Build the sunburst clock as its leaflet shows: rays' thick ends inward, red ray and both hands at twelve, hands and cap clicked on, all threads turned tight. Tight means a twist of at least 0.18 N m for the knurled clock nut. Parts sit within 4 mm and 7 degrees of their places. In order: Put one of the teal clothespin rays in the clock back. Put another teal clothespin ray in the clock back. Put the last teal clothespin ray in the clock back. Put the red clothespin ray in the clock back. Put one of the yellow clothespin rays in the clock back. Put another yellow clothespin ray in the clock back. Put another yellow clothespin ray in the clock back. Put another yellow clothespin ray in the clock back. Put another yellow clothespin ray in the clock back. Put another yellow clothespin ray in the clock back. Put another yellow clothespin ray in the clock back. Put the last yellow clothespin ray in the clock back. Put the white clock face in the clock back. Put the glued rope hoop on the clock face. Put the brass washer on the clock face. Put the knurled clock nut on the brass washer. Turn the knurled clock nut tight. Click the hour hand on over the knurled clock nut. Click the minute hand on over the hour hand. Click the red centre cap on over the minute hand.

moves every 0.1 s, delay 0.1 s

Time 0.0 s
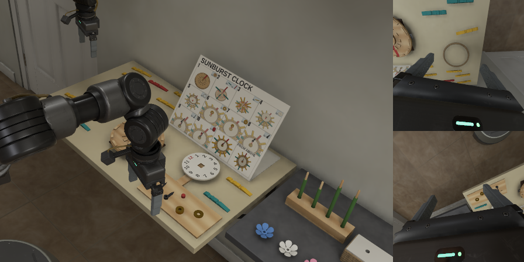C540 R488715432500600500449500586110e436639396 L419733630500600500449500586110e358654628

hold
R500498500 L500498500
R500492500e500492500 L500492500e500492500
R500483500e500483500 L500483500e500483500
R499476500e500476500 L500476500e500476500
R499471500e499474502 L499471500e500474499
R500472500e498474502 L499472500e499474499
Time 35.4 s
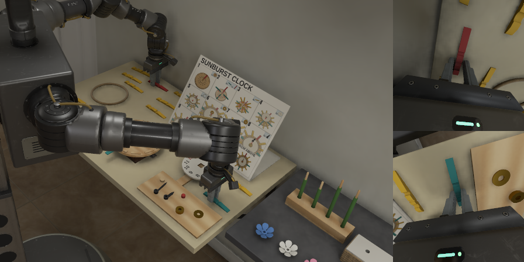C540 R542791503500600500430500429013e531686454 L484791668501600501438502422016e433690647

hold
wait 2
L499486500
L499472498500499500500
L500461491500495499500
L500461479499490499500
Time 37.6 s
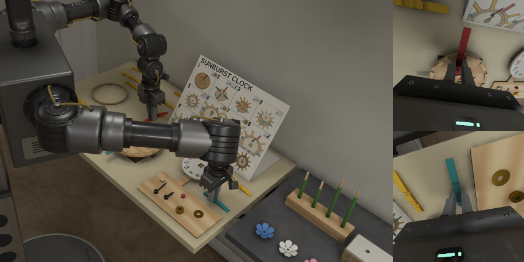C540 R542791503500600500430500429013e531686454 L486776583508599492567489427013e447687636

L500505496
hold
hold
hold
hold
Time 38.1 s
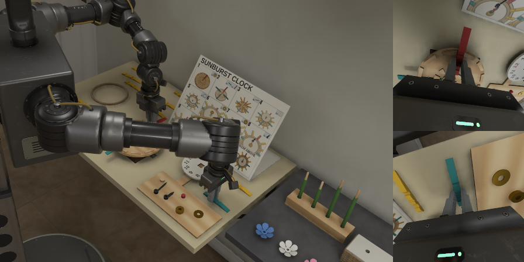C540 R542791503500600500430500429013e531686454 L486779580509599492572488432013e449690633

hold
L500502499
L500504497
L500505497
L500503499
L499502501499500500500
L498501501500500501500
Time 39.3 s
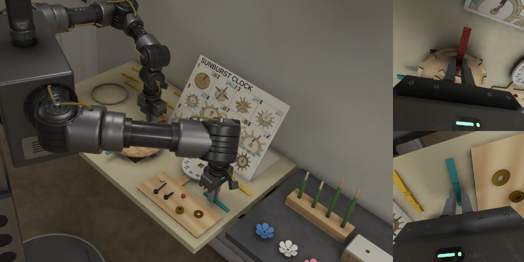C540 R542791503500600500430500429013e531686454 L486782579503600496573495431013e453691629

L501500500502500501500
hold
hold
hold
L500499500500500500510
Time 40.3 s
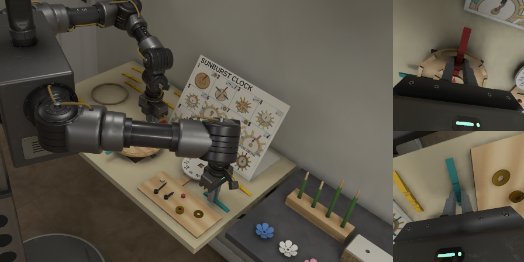C540 R542791503500600500430500429013e531686454 L486782579500600500573500431021e456689625

R496467504e501475496 L499486505500497500500e500480502
R489460509 L497481515500491500500e493477511
R478466520501500499500 L494484532500481500500e482484524
R465481534501499498500 L492492551500471500500e471494535
R455493543501499498500 L497499563501463498500e467499538
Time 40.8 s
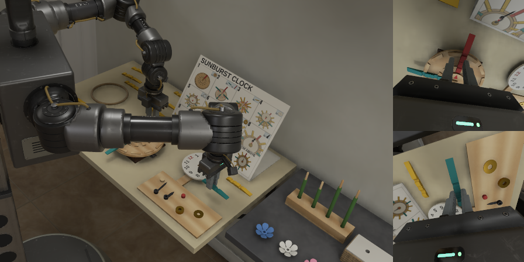C540 R538777507501600501430502429013e531676454 L485776585500600500581500441021e453681630

R451498548502499498500 L508503568502459496500
R451500547502500498500 L519506565504458494500
R451501545502500498500 L528507561504459492500
R452500545503500499500 L536506558505460490500
R451500546503499499500e484503554 L541507558504460488500
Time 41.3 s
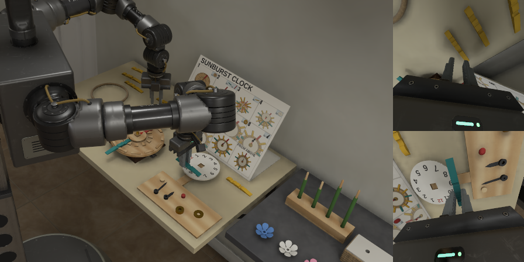C540 R515775528505600504431506428013e529677475 L489777616506600505600494504021e440683643

R452500546503499498500 L541508556504461487500
R452500546502499498500 L541508554503463486500
R459505539502500498500 L534511545502470488500e508514492
R472512528 L526516531501480491500
R486514514 L515515516501490495500
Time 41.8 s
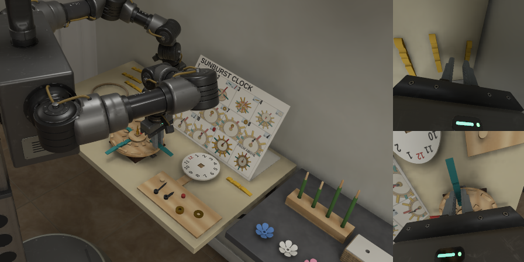C540 R491776550508599508432511428013e518680501 L508781643518597518575475561021e441690642

R495508505501500500500 L508509506
R499502501
L501499499501500499500
hold
hold
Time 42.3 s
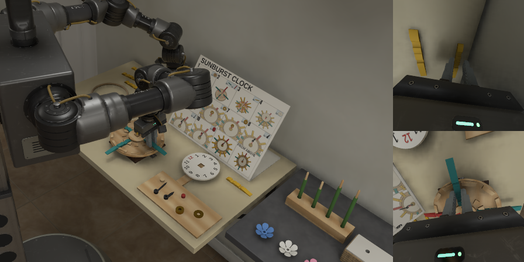C540 R487780554508599509432512428013e515683505 L512785648521596521568471568021e442693640

hold
hold
hold
hold
hold
L500500499
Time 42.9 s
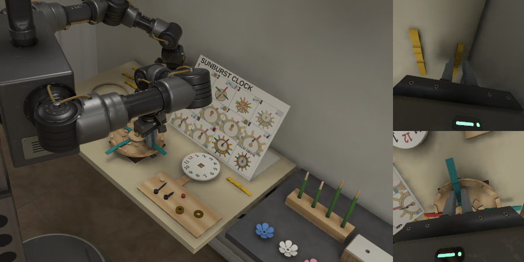C540 R487780554508599509432512428013e515683505 L512785648521595521568470568021e442693640

hold
hold
hold
R499502500 L500506501499499501500
R499505500 L501513502498498502500
R499505500 L502514502498498502500
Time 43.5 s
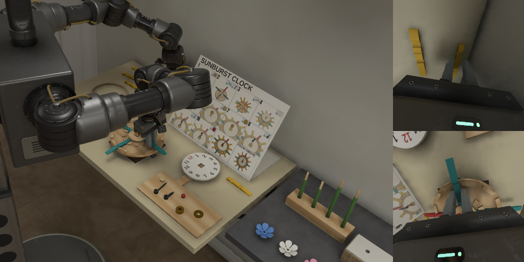C540 R487780554508599509432512428013e515683505 L512787648520596520567471568021e442693640

R500504500 L502511501
R499502499 L501505501
R498501499 L499502500500500501500
R498502499498500502500 L497501497497500504500
R499502500495500505500 L495502494493500507500
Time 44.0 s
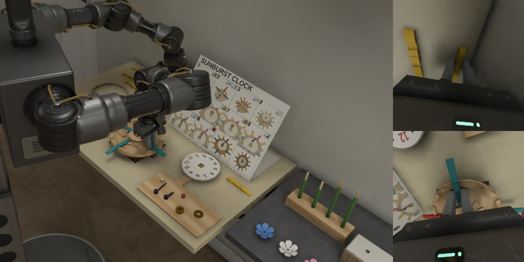C540 R487781554508599509432512428013e515685506 L512790648518597519567474570021e445697637

R501502500494500507500 L493502493491500509500
R501502501494500506500 L492502493491500509500
L492501492491500510500
R500500500 L492500492491500509500
R500500499500501500500 L495499494494500506500
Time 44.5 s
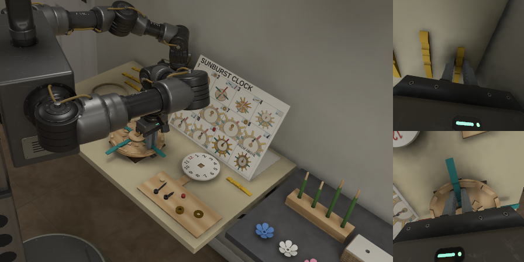C540 R487782554500600501431500427013e514686507 L509791645503600504569495572021e451698630

hold
R500500500
L500500501500500500486
L500500500
hold
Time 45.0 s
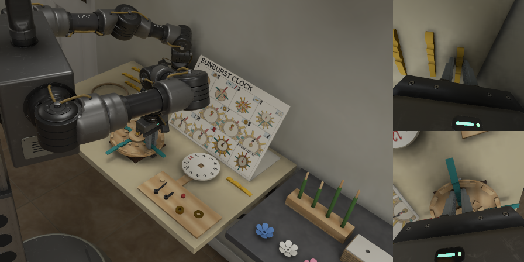C540 R487782554500600501431500428013e514686507 L508791644500600500569500572021e455699625

hold
L500500500
hold
hold
R500500500500500500510
R500500500500500500508
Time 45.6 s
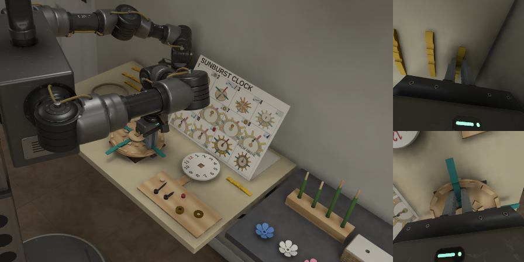C540 R487782554500600501431500428013e514686507 L508791644500600500569500572013e455699625

hold
hold
R500499500 L499498499
R500494500 L494489494500502500500
R501489499 L487480487500505500500
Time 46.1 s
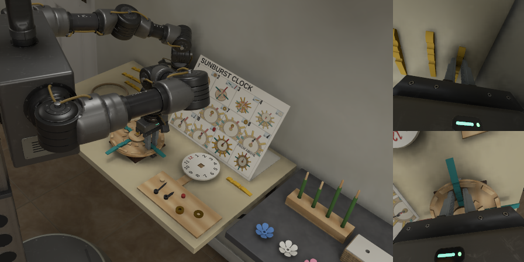C540 R487782554500600501431500428021e514686507 L508791643500600500569500572013e454699625

R507484496 L474478476500509500500
R514482493 L464483466500513500500
R529486487e512484479 L457487458499515500500e470481532
R544493481500500500503 L455489454499516501500e475479523
R555498476 L452490451499517501500e481484517
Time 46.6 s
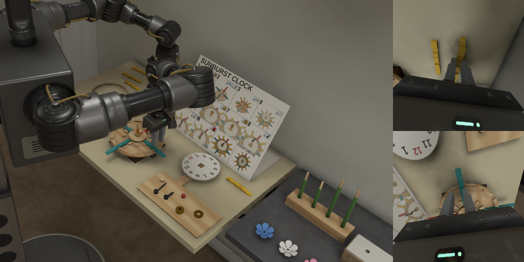C540 R495775551500600500431500428021e518680502 L493782629501600501582499557013e440691642

R558500474 L452490451499518501500e486490512
R558500474 L452490451499518501500e493489506
R556500475 L453491450499518501500e504485499
R557499475 L460491446499518500500e514484490
R557500474 L467493442499518500500
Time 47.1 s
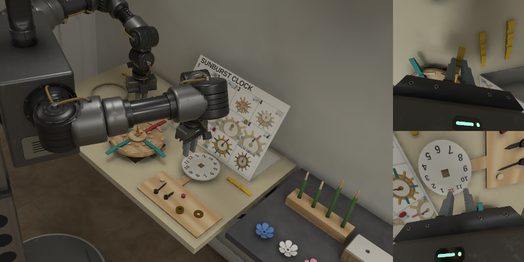C540 R523775539500600500431500428024e525677486 L471777604501600500595499531013e435683647

R558500474 L478495437500519499500
R557500475499501500503 L488497434500519498500
R557501476 L498498432499519496500e547495447
R554502477 L506499433499518496500e546489439
R544510481 L510500435500517495500e541494437
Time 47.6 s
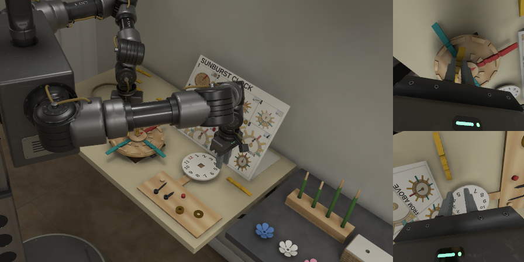C540 R552775527499600500430499428027e528677478 L464775572506600499600494499013e452681630

R531519486 L511501437500516495500e534501438
R516525493500500499500 L509508450500513496500
R506524498 L506515468499508497500
R501516500 L503513485499504499500
R500507501 L501507496
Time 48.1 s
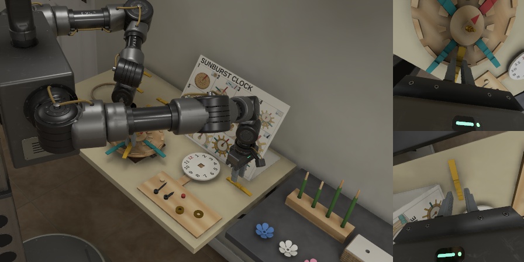C540 R563785522499600500430499428027e527685481 L469779548511599497597488478013e467683605

hold
L500500500
hold
hold
hold
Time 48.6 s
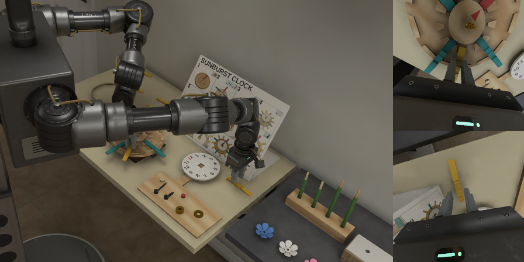C540 R563786522500600500430500428027e527687481 L470780548511599497597488477013e468684604

hold
hold
hold
L499500501
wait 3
R499507501 L500501501500500499500
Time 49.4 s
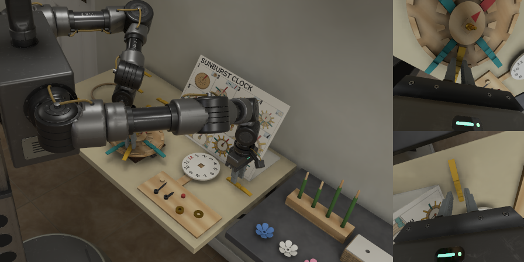C540 R563786522500600500430500428027e527687481 L469780548511599497597488477013e468684604

R498514502500499500500 L501503502
R498515501 L501504502
R500510501 L500503501
R500506500 L498502501
R500503500500500499480
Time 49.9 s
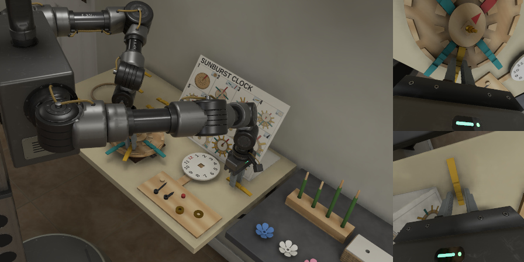C540 R563791523500600500431500428027e526690482 L469781549512599497597488478013e467686605

L499501500501500503500
L499502500502500507500
L500502500502500509500
L501502500502500508500
L501501500501500505500
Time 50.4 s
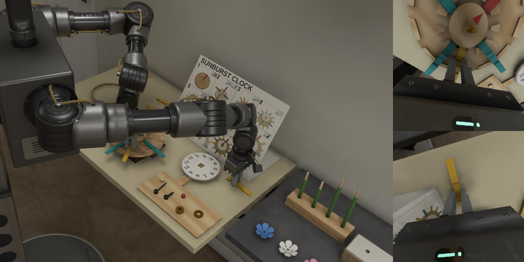C540 R563791523501600500431500428013e526691483 L469782549503600499597497477013e468686604

hold
hold
hold
L500500500500500500510
L500500500500500500508
hold
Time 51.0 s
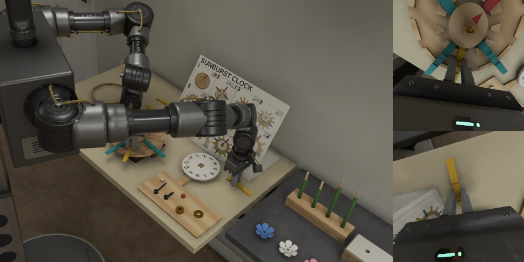C540 R563791523501600500431500428013e526691483 L469782549500600500597500477020e468686603

hold
R500492500 L499497500
R499480500 L499492500
R496468502501500500500 L500483500
R490461505501498500500 L500473500
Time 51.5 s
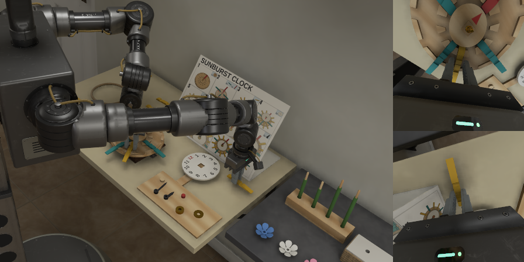C540 R563787523501600500431500428013e527688481 L469780549500600499597500477021e468685603

R477466512501495500500 L498467508500497500500
R462479521501492500500 L494466522500493500500
R449492529502489500500 L490474539500488500503e481474538
R445497533502488500500 L488487554500484500500
R444499533502488500500 L487496562500481501503
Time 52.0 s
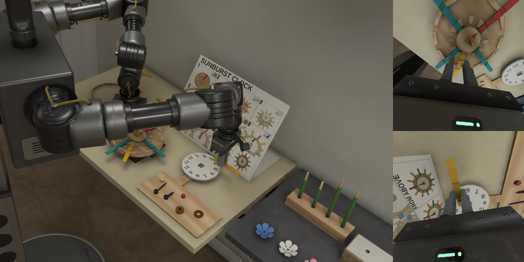C540 R546775531502600503440503420013e528678478 L467766559501600500599499488024e464673612

R444500532502488499500 L486500565500479501500
R444500532503488499500 L490502565501478500500
R444500532503488499500 L497504565501478500500
R444500532503488499500 L508507563500478500500e457503540
R444500532503488499500 L519511561500478500503e464504531
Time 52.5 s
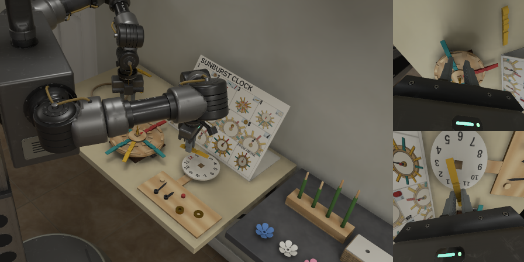C540 R519775547503600507457508410013e525678486 L462767591500600500597500525025e443672639

R446501531502488499500 L529514556500479500500
R448503530502489499500 L536516551501479500500
R457507525502491499500 L542517547501480500500
R471514517502494499500 L545517545501480500500
R486515509501497499500 L545518543500481499500
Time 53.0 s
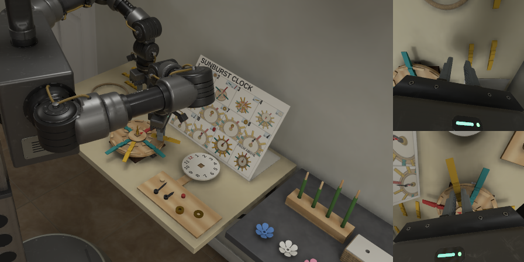C540 R494777561503599511475512404013e517681503 L478774618500600500582500557028e432677648

L544518541501482499500e519513487
L537520534501485499500
R500500500 L525521522501490499500
L513519510501495500500
hold
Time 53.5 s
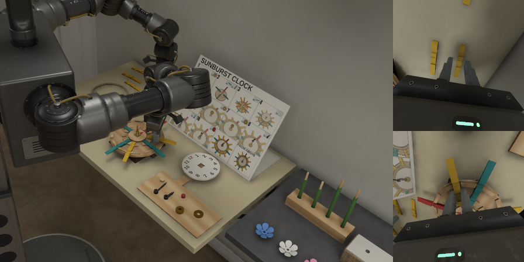C540 R492780562503599512476512404013e515684506 L494784635500600500565500576028e440684643

hold
L501500499500500499500
hold
L500500499
hold
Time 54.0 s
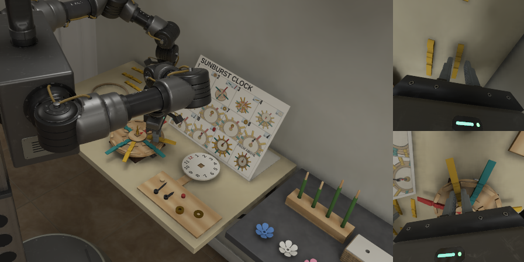C540 R491780562503599512476512404013e515684506 L495786635500600500564500577028e441686641

hold
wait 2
R499501500 L499507500500499500500
R498502500 L499513500500498500500
R498503499 L499515500
R499503499 L500511500
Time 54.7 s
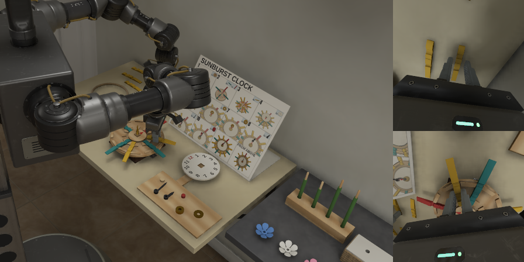C540 R491781562503599512476512404013e515684506 L494789635500600500563500578028e441688641

L500506500
R499501498499499500500 L500502500500500500480
R500502498496499501500
R500503499493500502500
R500503500492500502500
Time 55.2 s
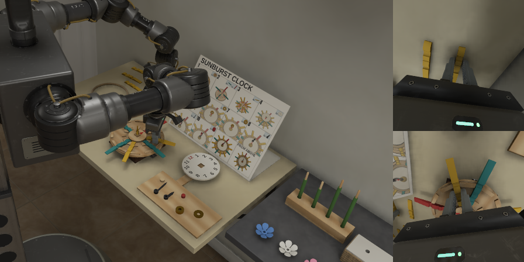C540 R491782562503600509477509403013e514685507 L495791635500600500563500578014e442690640

R500502501492500501500 L499500500
R500500500495500501500
R500500500
hold
hold
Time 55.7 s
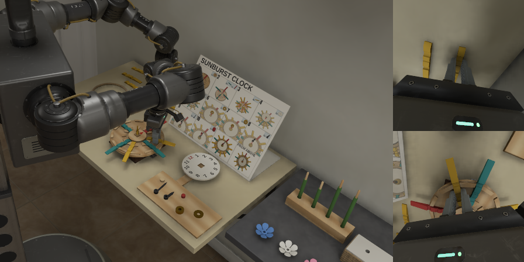C540 R491782562501600500477500403013e511685512 L494791635500600500563500578014e442690641

R500500500500500500510
R500500500500500500508
hold
hold
R500497500 L500493500
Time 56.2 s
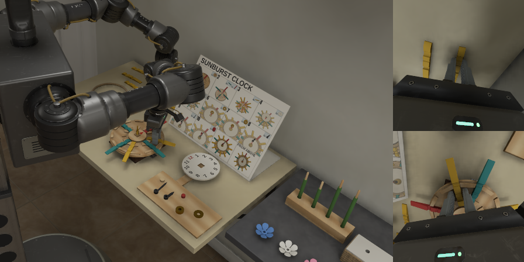C540 R491782562501600500477500403021e511685512 L494791635500600500563500578013e442690641

R500492500 L500481500
R501486496 L500468500
R504481488 L500460500
R511481475e515482478 L499457496e495470504
R518486459e523485463 L498457491500502500500
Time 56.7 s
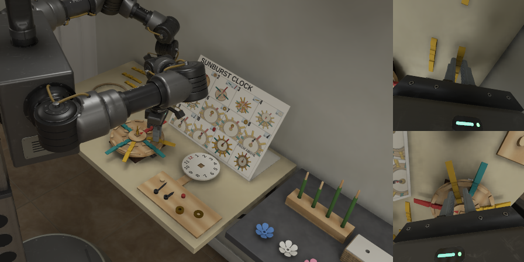C540 R492777559501600500477500403021e512681510 L494778635501600500563500578013e440684643

R523492447e527488452 L496464477500505500500
R524495442 L492477459501508499500
R525495443 L489489445501510499500
R524495443 L487496439501512498500
R524495444 L487499438500513498500
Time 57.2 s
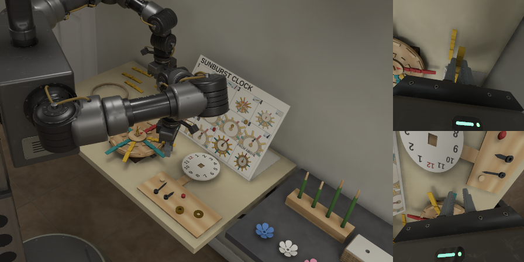C540 R504773533501600501477501403021e525676487 L491766618502600501571497570013e439673643

R524495444e511491442 L487501438500513498500e519499482
R522495450e507491448 L487501438501512498500
R517496460e504494457 L487500437501512498500
R510498474e502497472 L487499437501512498500
R505499488499500501500 L487500438501513498500e531491457
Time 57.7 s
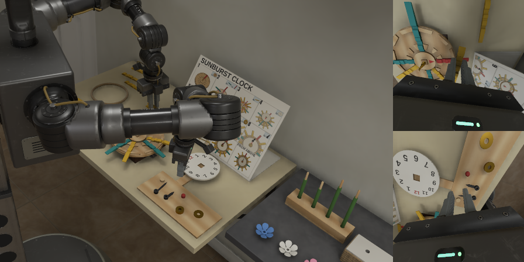C540 R515771510501600501477501403021e531672460 L486766587507600502584493553013e449673633

L487500439501513498500e531489451
L486500439501512498500e529492448
L487504442501511498500
L489510449502510499500
L492518462501508499500
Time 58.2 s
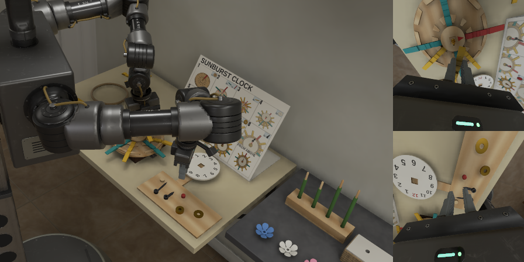C540 R515771508500600500477500403021e531672457 L480767557511599503593489534013e464670610

L497524479
L499527492500502500500
L500526499
L500519500
L500509500
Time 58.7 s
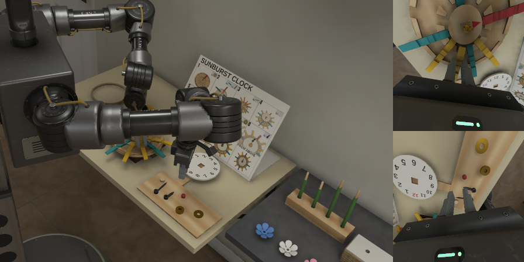C540 R515771508500600500477500403021e531672457 L479779549511599504595488529013e469680599

hold
hold
hold
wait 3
L499501500499500499500
L499503500
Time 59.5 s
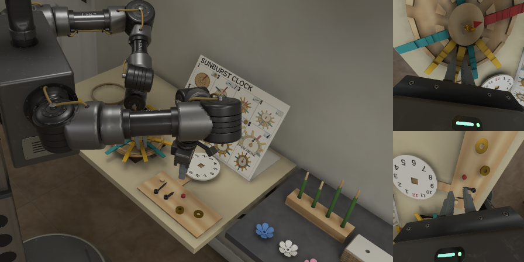C540 R515771508500600500477500403021e531672457 L479780549511599504595488529013e470682599

L499504500
L500503499
L499501499
L498501499500500501500
L499502500499500503500
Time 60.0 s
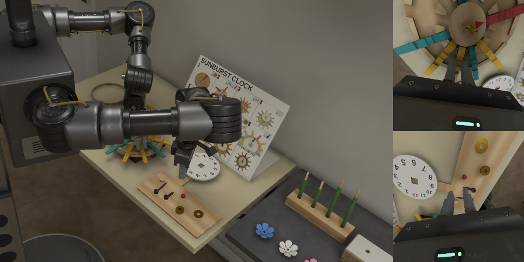C540 R515771508500600500477500403021e531672457 L478781549512599503595487529013e469683599

L500502500498500506500
L500502500497500508500
L500502500497500508500
L500501501498500506500
hold
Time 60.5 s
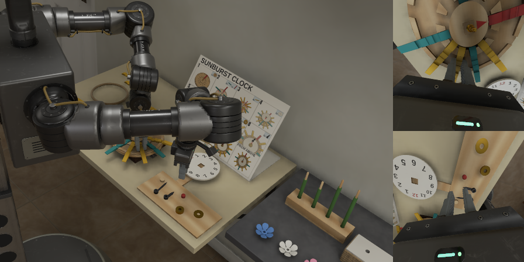C540 R515771508500600500477500403021e531672457 L478782549503600500596498529013e469684602

L500500500
hold
hold
L500500500500500500510
L500500500500500500508
hold
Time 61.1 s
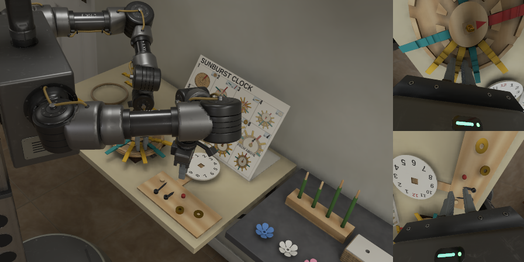C540 R515771508500600500477500403021e531672457 L478782549500600499596500529022e468685602

hold
L500497500
L500492500
Re500500500 L500483500e500483500
L499473501
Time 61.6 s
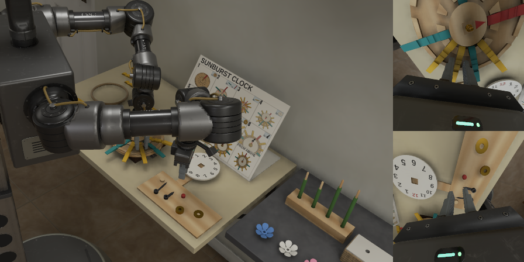C540 R515771508500600500477500403021e531672457 L478780549500600499596500529021e468684602

L496467509501499500500
L490467523501497500500
L483475540500495500500
L478487553499493500500
L474497561500492500500e467494557
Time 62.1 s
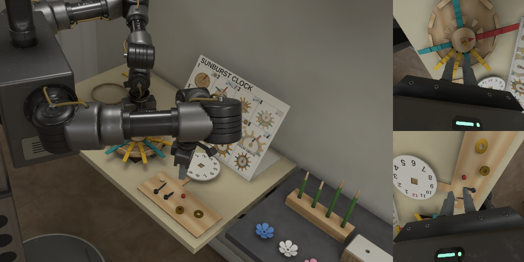C540 R515771508500600500477500403021e531672457 L474766559501600499594500533021e464672611

L473500563500492501500e461496557
L473500563500492501500e455497556
L474500562500492500500
L474500562501492500500
L473501562501492501500
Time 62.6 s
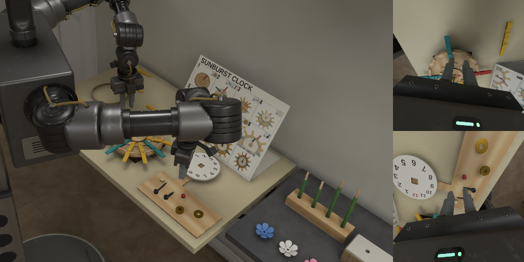C540 R515771508500600500477500403021e531672457 L460766590501600499589500546021e443670639

L473500563500492501500
L473500563500491500500e433501536
L474500562501491500500e433499531
L473500562501492500500e434501524
L476500563501492500500e436504519
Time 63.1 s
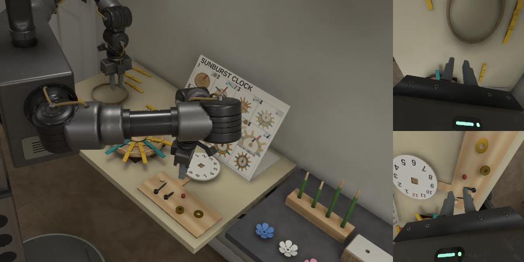C540 R515770508500600500477500403021e531672457 L447766620500600499581500558021e411671658

L479502564501491500500e443505513
L488505565502491499500
L498509566503491498500
L510512564504491497500
L521515562506491496500
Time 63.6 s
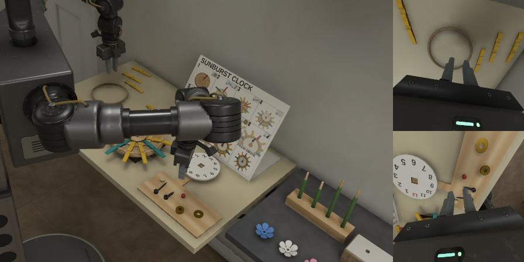C540 R515770508500600500477500403021e531672457 L439769652502600502572497570021e385674664

L531517559507491495500
L538519556507492495500e529508497
L540520554507492494500e535509495
R500500500 L540520551507493494500
L534521542506494495500
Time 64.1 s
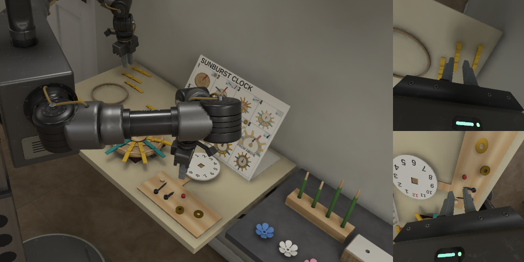C540 R515771508500600500477500403021e531672457 L454778681508599512560485579021e394678663

L525523528504496496500
L515519515
hold
hold
hold
